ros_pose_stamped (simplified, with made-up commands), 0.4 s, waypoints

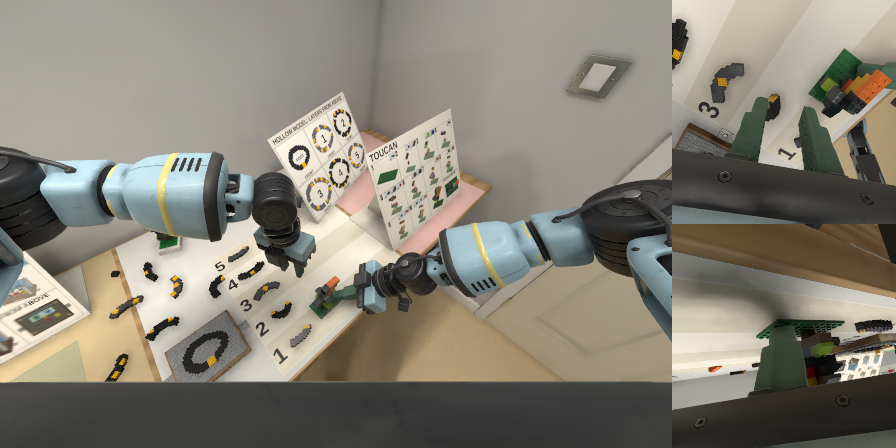R 417 -12 19, 9 74 -66, -99 12 0, 0. L 432 100 125, 1 0 -100, -42 -91 0, 30. Base. Head 0 48. Camera 145 0 593, 67 0 -74, 0 -100 0
right_pose: {position: {x: 0.4169, y: -0.0124, z: 0.0189}, orientation: {x: -0.606, y: 0.682, z: 0.271, w: 0.307}}
right_gripper: {position: 0.0000}
left_pose: {position: {x: 0.4315, y: 0.0995, z: 0.1246}, orientation: {x: -0.977, y: 0.213, z: -0.002, w: 0.001}}
left_gripper: {position: 0.0298}
base: {forward: 0.0000, left: 0.0000, turn_left: 0.000}
head: {pan: -0.001, tilt: 0.837}

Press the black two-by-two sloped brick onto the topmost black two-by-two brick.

right_pose: {position: {x: 0.4168, y: -0.0125, z: 0.0123}, orientation: {x: -0.606, y: 0.684, z: 0.268, w: 0.304}}
right_gripper: {position: 0.0005}
left_pose: {position: {x: 0.4416, y: 0.1995, z: 0.1246}, orientation: {x: -1.000, y: 0.003, z: 0.002, w: 0.004}}
base: {forward: 0.0002, left: -0.0002, turn_left: 0.000}
head: {pan: 0.011, tilt: 0.838}
